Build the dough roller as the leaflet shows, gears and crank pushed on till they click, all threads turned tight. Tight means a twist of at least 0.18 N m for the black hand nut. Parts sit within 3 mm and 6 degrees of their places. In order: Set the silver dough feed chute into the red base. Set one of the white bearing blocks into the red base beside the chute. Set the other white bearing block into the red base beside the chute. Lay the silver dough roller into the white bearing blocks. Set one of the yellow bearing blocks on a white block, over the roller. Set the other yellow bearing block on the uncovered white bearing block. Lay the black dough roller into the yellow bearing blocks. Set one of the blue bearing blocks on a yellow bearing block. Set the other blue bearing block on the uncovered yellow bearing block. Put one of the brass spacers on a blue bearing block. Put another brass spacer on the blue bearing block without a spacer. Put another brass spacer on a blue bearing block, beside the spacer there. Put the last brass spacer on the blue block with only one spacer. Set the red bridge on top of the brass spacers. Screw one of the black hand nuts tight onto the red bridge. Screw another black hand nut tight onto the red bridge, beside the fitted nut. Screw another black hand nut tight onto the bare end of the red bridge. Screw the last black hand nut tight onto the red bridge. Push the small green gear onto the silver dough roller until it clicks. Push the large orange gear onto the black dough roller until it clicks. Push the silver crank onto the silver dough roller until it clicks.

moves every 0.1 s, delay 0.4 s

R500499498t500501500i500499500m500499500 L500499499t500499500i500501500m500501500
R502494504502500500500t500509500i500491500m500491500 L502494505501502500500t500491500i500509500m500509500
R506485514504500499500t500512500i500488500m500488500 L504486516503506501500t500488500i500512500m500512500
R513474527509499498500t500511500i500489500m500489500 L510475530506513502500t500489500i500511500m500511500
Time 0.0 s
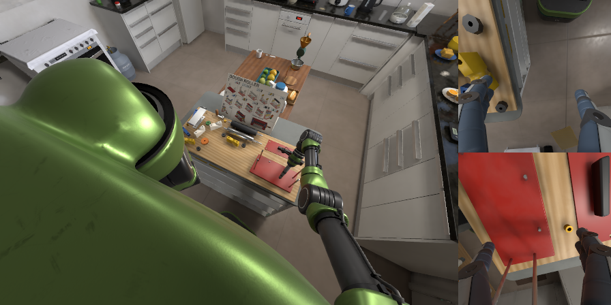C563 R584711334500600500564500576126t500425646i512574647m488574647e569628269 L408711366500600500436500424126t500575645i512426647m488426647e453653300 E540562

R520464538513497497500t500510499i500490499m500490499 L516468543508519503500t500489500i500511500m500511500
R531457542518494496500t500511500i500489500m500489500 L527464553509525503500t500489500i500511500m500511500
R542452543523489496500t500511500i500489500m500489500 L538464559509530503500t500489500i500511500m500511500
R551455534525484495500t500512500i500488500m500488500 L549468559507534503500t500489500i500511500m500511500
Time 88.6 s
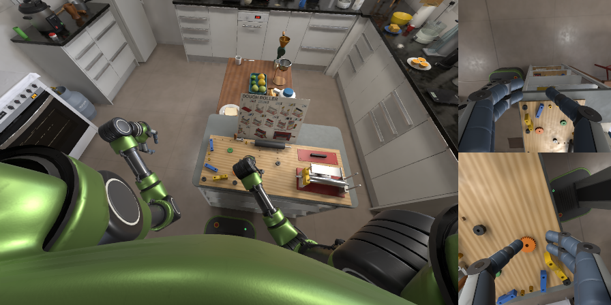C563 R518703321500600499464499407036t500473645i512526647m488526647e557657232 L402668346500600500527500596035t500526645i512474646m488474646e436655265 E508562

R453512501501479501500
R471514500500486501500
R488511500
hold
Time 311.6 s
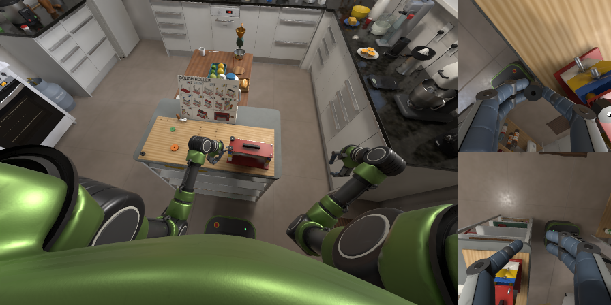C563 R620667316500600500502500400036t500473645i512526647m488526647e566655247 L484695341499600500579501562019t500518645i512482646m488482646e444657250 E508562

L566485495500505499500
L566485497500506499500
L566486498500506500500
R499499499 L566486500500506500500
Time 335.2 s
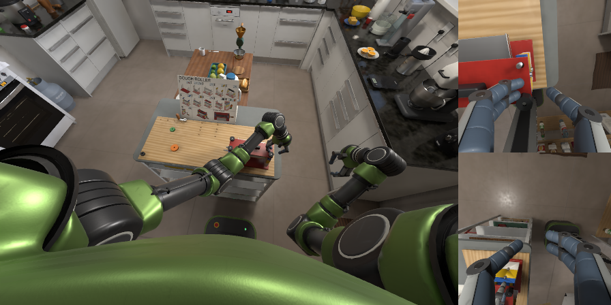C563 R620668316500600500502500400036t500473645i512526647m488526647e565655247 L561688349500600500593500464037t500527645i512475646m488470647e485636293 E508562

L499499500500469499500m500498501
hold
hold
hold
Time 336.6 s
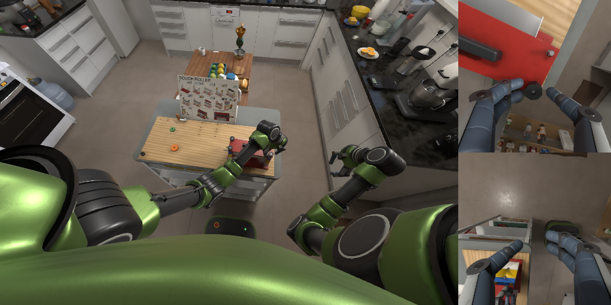C563 R620668316500600500502500400036t500473645i512526647m488526647e565655247 L556688345500600500599500512036t500527645i512474647m488474647e477645283 E508562

L499500499
Lt500495500i500506500m500505500
Lt500495500i500506500m500505500
Lt500495500i500506500m500505500
Lt500495500i500506500m500501500
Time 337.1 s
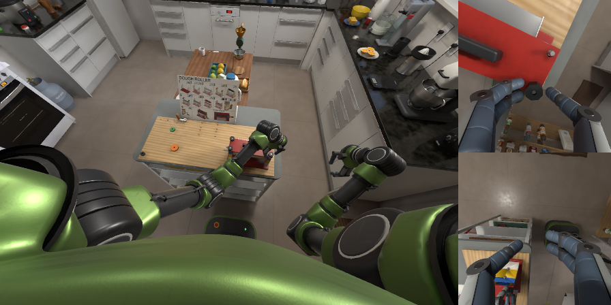C563 R620667316500600500502500400036t500473645i512526647m488526647e566655247 L556688345500600500599500512031t500525645i512476647m488476647e477645283 E508562

Lt500499500i500502500m500501500
L499499499500503501500t500492497i500506497m500507498
L499499499500518501500t500485494i500512495m500513496
L499499498500535500500
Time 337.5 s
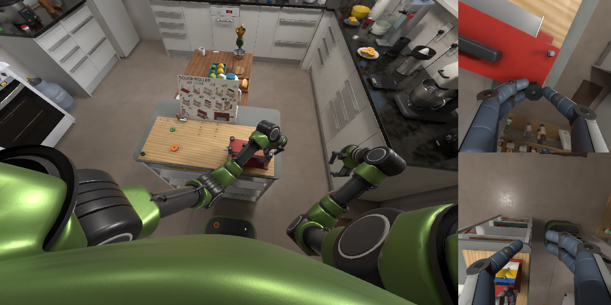C563 R620668316500600500502500400036t500473645i512526647m488526647e565655247 L556688345500600500599500512022t500520646i512483647m488480647e477645283 E508562

L498499498500549500500t500485494m500512496
L498499498500554499500t500483493i500513495m500513495
L498499498500556500500t500482492i500514494m500514494
L497499498500556500500t500481491i500515494m500515494
L497498498500556500500
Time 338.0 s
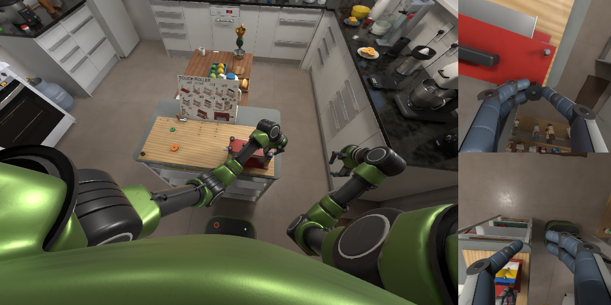C563 R620668316500600500502500400036t500473645i512526647m488526647e565655247 L556688345499600500600501496019t500519645i512484647m488481647e478643285 E508562

L497498498499553500500m500514495
L497498498499538500500
L496498499499521500500
hold
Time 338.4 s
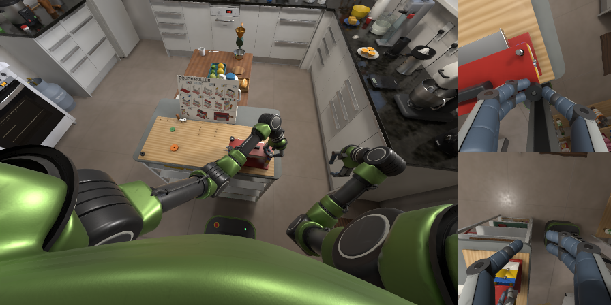C563 R619668316500600500502500400036t500473645i512526647m488526647e565655247 L556688345500600501578501437019t500519645i512484646m488482646e483637292 E508562

L495498498t500481492i500512495
L495498498500501501500
Lt500485495i500509497m500511496
Lt500495499i500503499m500504499
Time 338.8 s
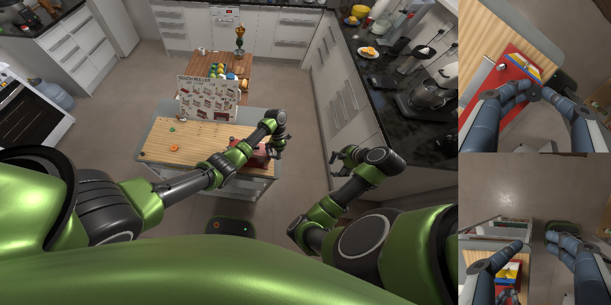C563 R619668316500600500502500400036t500473645i512526647m488526647e564655247 L556688345501600500540500408018t500519645i512486646m488482646e488631297 E508562

L495497499t500501500i500499500m500499500
L495498499t500502500i500498500m500498500
L496499499500497501500t500502500i500497500m500497500
L496499499500479501500t500503500i500496500m500496500
L497500499500459500500t500506500i500491500m500495500
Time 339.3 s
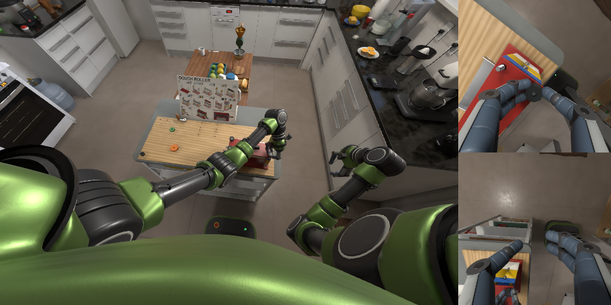C563 R619668316500600500502500400036t500473645i512526647m488526647e564655247 L556688345500600500538500408019t500520645i512486646m488481646e488630298 E508562

L498500499501444500500t500506500i500491500m500496500
L500499499500439500500t500504500i500494500m500497500
L500499499500437500500t500499500
L500498499500440499500t500498500
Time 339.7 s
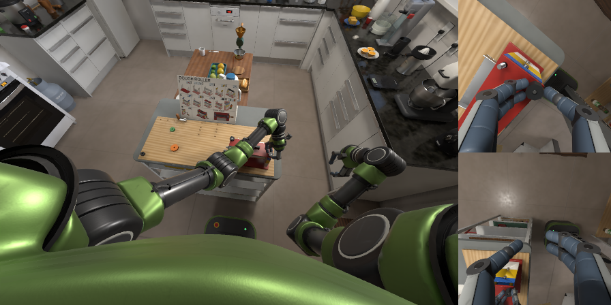C563 R619667316500600500502500400036t500473645i512526647m488526647e565655247 L556688345500600500543500410026t500524645i512482646m488478647e488631298 E508562

L500499499501458499500
L499498499501478499500
hold
hold
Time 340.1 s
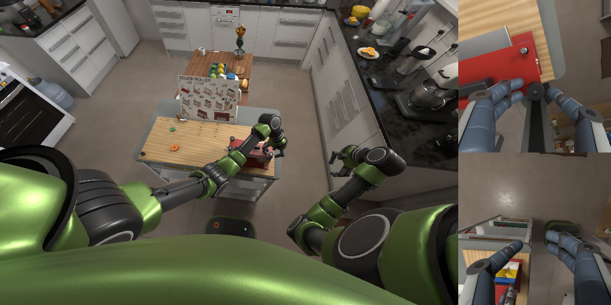C563 R620667316500600500502500400036t500473645i512526647m488526647e566655247 L556688345499600500590501457037t500529646i512474647m488474647e481640290 E508562

L499500499
Lt500496500i500504500m500504500
Lt500495500i500505500m500505500
L498500499t500495500i500505500m500505500
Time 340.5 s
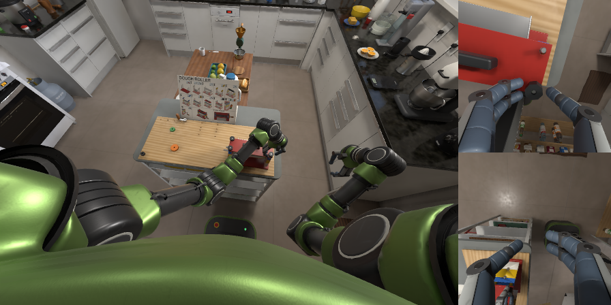C563 R620668316500600500502500400036t500473645i512526647m488526647e565655247 L556688345500600500600500493036t500527645i512474647m488474647e478643285 E508562

Lt500495500i500505500m500505500
L498500499t500495500i500505500m500505500
Lt500499500i500505500m500505500
Lt500501500i500505500m500500499
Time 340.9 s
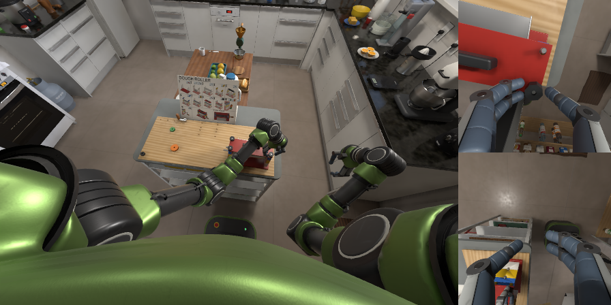C563 R620668316500600500502500400036t500473645i512526647m488526647e565655247 L556688345500600500600500493030t500524645i512476647m488477647e478643285 E508562

Li500505500
L499499499500503500500t500495499i500502499m500504499
L499499499500520500500t500487496i500506498m500510498
L499499499500540500500t500486495i500507497
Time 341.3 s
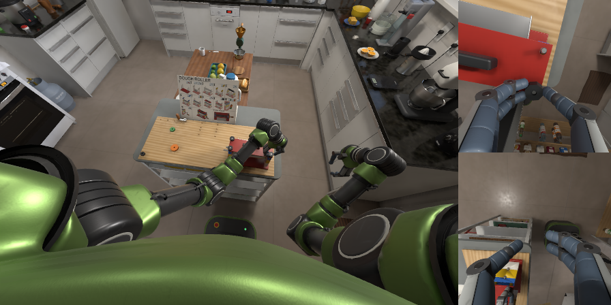C563 R620668316500600500502500400036t500473645i512526647m488526647e565655247 L556688345500600500600500493022t500521646i512482647m488480647e478644285 E508562

L498499498500555500500t500486494i500510496m500511496
L498499498499561500500t500484494i500511496m500511496
L497499497499563500500t500482493i500510496m500514495
L497498498499560499500t500480492i500512495
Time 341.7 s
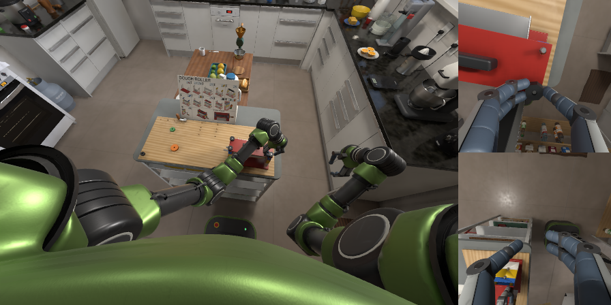C563 R620667316500600500502500400036t500473645i512526647m488526647e566655247 L556688345499600500599501488021t500520646i512484647m488481646e479643286 E508562

L499498499499543499500t500479491i500515494
Lt500480491m500510496
L502498502500509500500i500520493m500507497
L502498502
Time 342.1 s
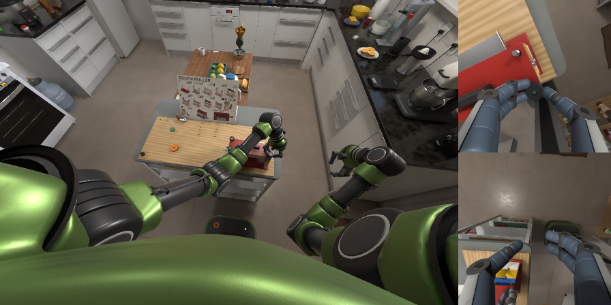C563 R619668316500600500502500400036t500473645i512526647m488526647e565655247 L555688345499600500571501429018t500520645i512484646m488484646e484636294 E508562

hold
hold
Lt500486495i500515495m500505498
L502497502t500495499i500505499m500502500
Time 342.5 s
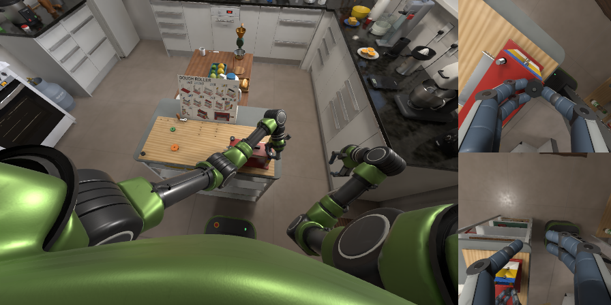C563 R620667316500600500502500400036t500473645i512526647m488526647e566655247 L555688345500600499541500409017t500519644i512481646m488488645e489631298 E508562

Lt500501500i500499500m500499500
L502496502t500502500i500498500m500498500
L502490501501500499500t500503500i500497500m500496500
L498483500501497499500t500503500i500496500m500496500
L483477496500487500500t500507500i500493500m500488500
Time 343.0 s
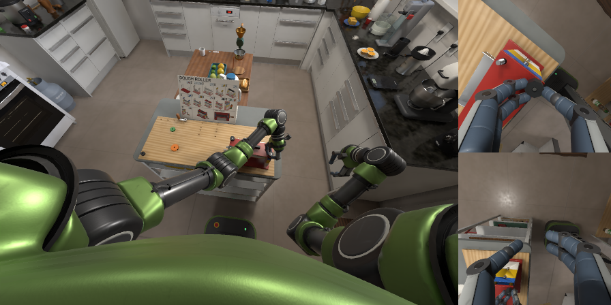C563 R620667316500600500502500400036t500473645i512526647m488526647e566655248 L555688345499600500540500408018t500520645i512481647m488488646e489631298 E508562

L464476493500476500500m500488500
L446479491500468500500t500504500
L436484492500466500500m500496500
L431491495499467500500m500499501
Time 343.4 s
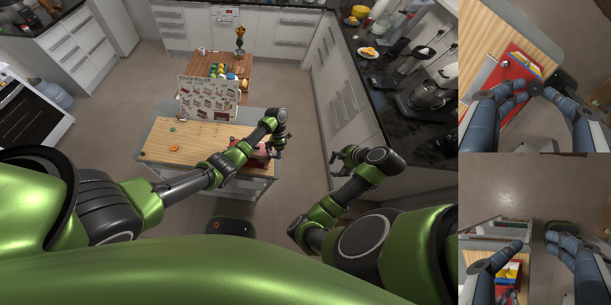C563 R620668316500600500502500400036t500473645i512526647m488526647e565655247 L555685345500600500541500409027t500524645i512477647m488483646e488631297 E508562

L431496498499469500500
L432500500500472500500
L432503500500474500500
L431505500500475501500
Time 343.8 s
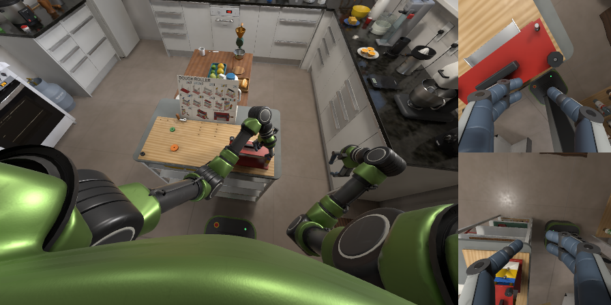C563 R619667316500600500502500400036t500473645i512526647m488526647e565655247 L538678343500600500570500429039t500529645i512473647m488472646e476642290 E508562

L431507501500476501500
L431508502500477501500
L432509503500478500500
L432510504500479500500
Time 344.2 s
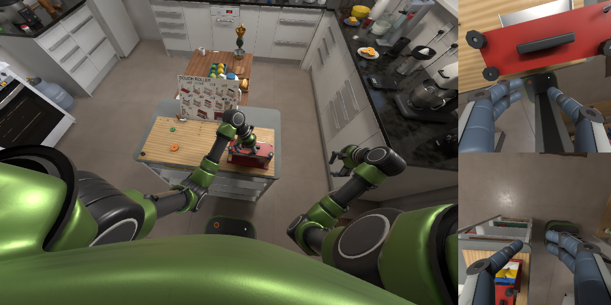C563 R620668316500600500502500400036t500473645i512526647m488526647e566655247 L515678343501600500590499456040t500529645i512472647m488472647e461650280 E508562

L432511504500479501500
L433512504500479501500
L433513504500480501500
L433513505501480501500
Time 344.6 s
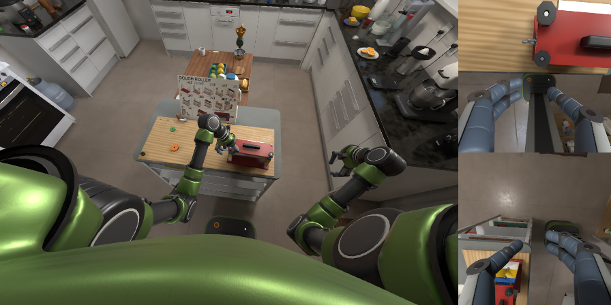C563 R620667316500600500502500400036t500473645i512526647m488526647e566655247 L492681344501600500598499482040t500529645i512472647m488472647e451654271 E508562

L433514505501480501500
L433514506500480501500
L434515506500480501500
L434515507500481501500
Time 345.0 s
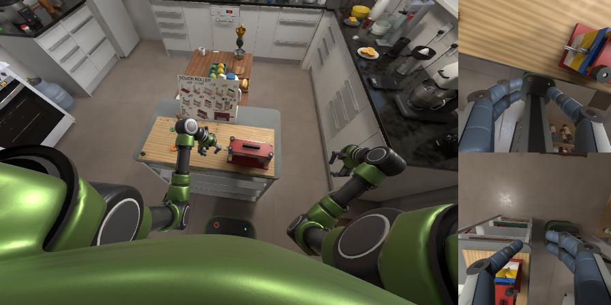C563 R620667316500600500502500400036t500473645i512526647m488526647e566655247 L469685346501600500600499507040t500529645i512472647m488472647e446656263 E508562

L434515507500481501500
L434515508500480501500
L434515508500480501500
L434515509501480501500
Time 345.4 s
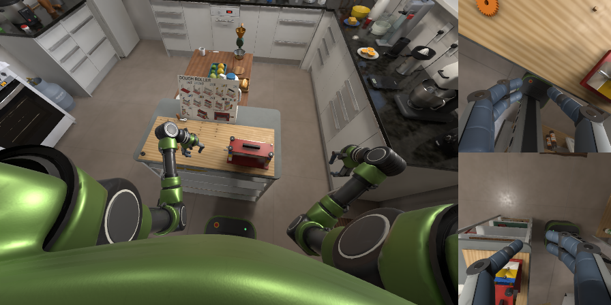C563 R620667316500600500502500400036t500473645i512526647m488526647e566655247 L446690348501600500595500530040t500529645i512472647m488472647e443656261 E508562

L434515508501480501500
L434515509501479501500
L435516509500478501500
L435515510500478501500
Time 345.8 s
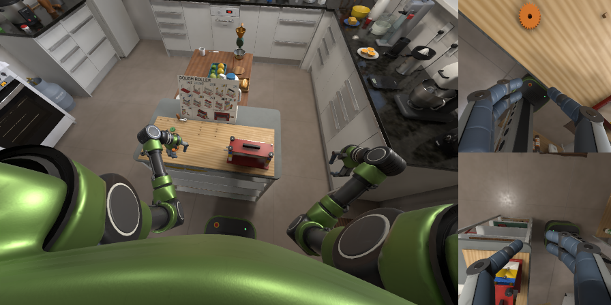C563 R620667316500600500502500400036t500473645i512526647m488526647e566655247 L424696351500600499586500551040t500529645i512472647m488472647e440656263 E508562

L435515511500477501500
L435515512500477501500
L435515512500475500500
L435514513501474501500
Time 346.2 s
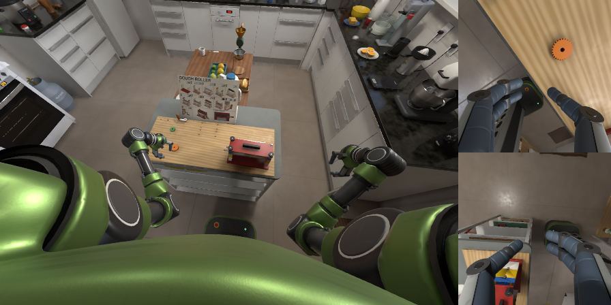C563 R620667316500600500502500400036t500473645i512526647m488526647e566655247 L402702355500600500570500571040t500529645i512472647m488472647e435655268 E508562

L436513514501472501500
L438512515501471501500
L443511516500470501500
L458512513500476501500
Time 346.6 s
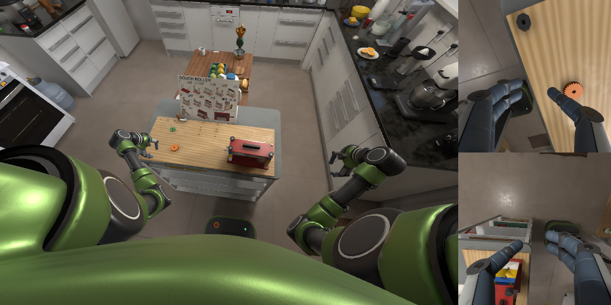C563 R620667316500600500502500400036t500473645i512526647m488526647e566655247 L379707359501600499548500588040t500529645i512472647m488472647e426652275 E508562

L475513508500485501500
L490511503501493501500
hold
hold
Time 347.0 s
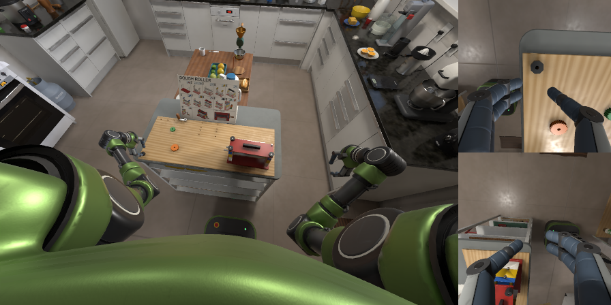C563 R620667316500600500502500400036t500473645i512526647m488526647e566655247 L358712364501600500515500599040t500529645i512472647m488472647e415646283 E508562

hold
hold
hold
hold
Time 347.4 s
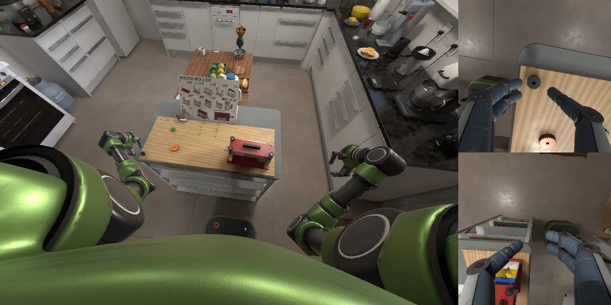C563 R620667316500600500502500400036t500473645i512526647m488526647e566655247 L354715366500600500506500600040t500529645i512472647m488472647e411643286 E508562

L502499499
L503499499
hold
hold
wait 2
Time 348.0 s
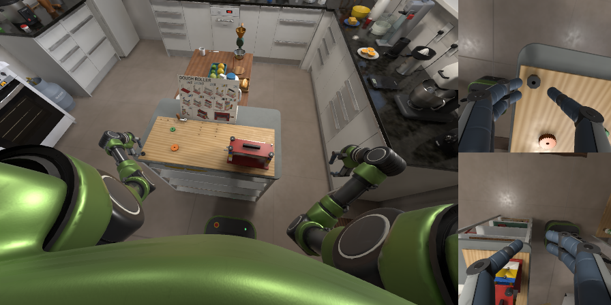C563 R620667316500600500502500400036t500473645i512526647m488526647e566655247 L354715366500600500506500600040t500529645i512472647m488472647e411643286 E508562

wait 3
L500510500
L500521500500499499500
L500528500
L500526499
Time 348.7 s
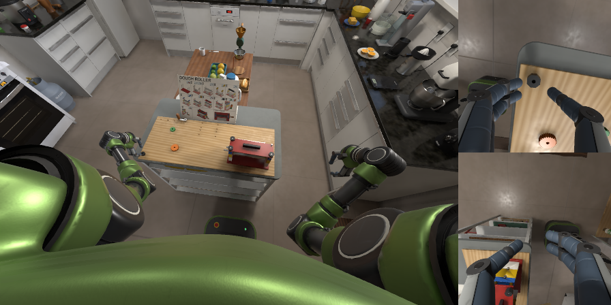C563 R620667316500600500502500400036t500473645i512526647m488526647e566655247 L355715366500600500506500600040t500529645i512472647m488472647e412644286 E508562

L500517499
hold
L500501499500500501500
hold
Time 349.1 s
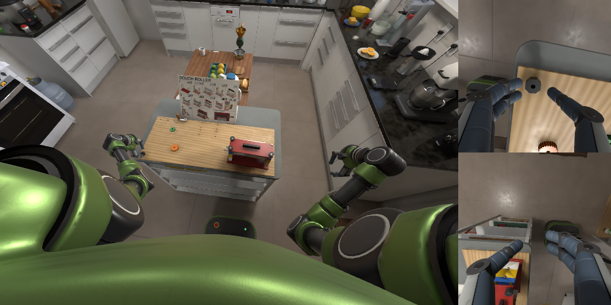C563 R620667316500600500502500400036t500473645i512526647m488526647e566655247 L354722366501600500505500600040t500529645i512472647m488472647e410642288 E508562

hold
L501499499t500496500i500504500m500505500
Lt500495500i500505500m500506500
Li500505500m500506500
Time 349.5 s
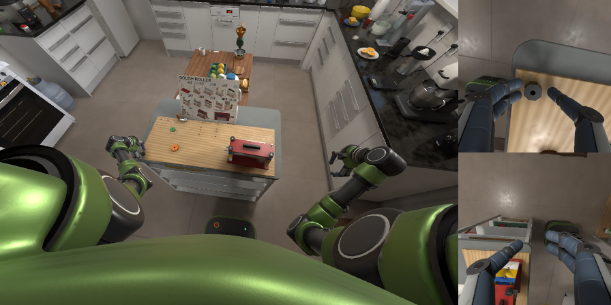C563 R620667316500600500502500400036t500473645i512526647m488526647e566655247 L354725366500600500505500600040t500529645i512472647m488472647e409641289 E508562

Lt500496500i500505500m500506500
Lt500496500i500505500m500506500
Lt500496500i500505500m500506500
Lt500496500i500505500m500506500
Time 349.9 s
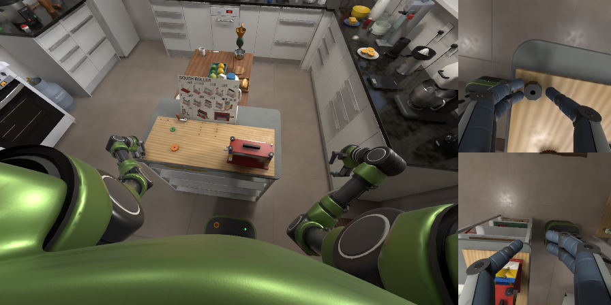C563 R620667316500600500502500400036t500473645i512526647m488526647e566655247 L354726366500600500505500600032t500525645i512476647m488476647e409641289 E508562

Lt500501500i500505500m500501499
L500500499t500498499i500502499m500503498
L500498499t500492497i500504498m500506497
L502488500500501500500t500487496i500507497m500509497
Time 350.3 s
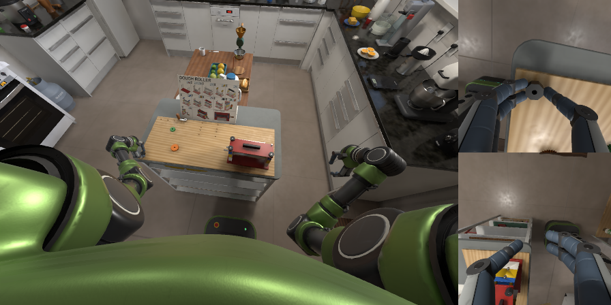C563 R620667316500600500502500400036t500473645i512526647m488526647e566655247 L354725366500600500505500600023t500522645i512481647m488482647e409641289 E508562

L506477501500504500500t500490497i500506498m500507498
L523470505500510500500
L541469507500516500500t500492498
L556470508500518500500
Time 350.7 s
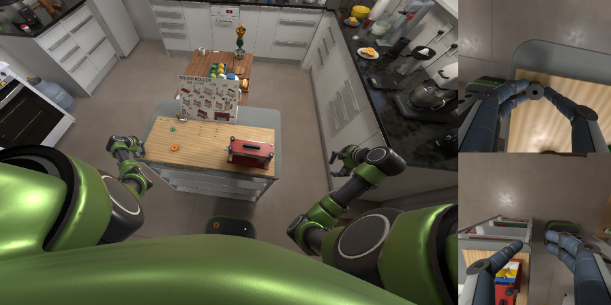C563 R620667316500600500502500400036t500473645i512526647m488526647e566655247 L354725366500600500505500600021t500521645i512483646m488484646e409641289 E508562

L562472505500516500500t500491497i500507498m500508498
L565473503500514499500t500489496i500508497m500509497
L565474501500512499500t500488496i500509497m500510497
L565475500500511499500
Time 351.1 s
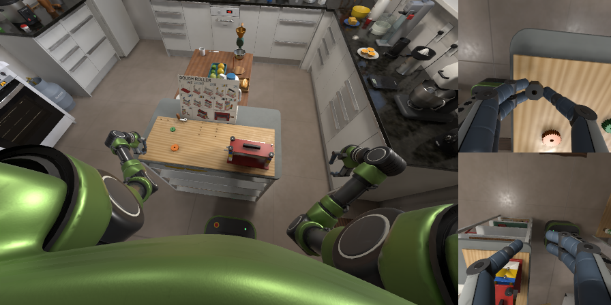C563 R620667316500600500502500400036t500473645i512526647m488526647e567655247 L363716368500600500517500598020t500520645i512483646m488483646e414644286 E508562

L565476499500510499500
L566477498500510499500
L566477498500509500500
L567478498500509500500
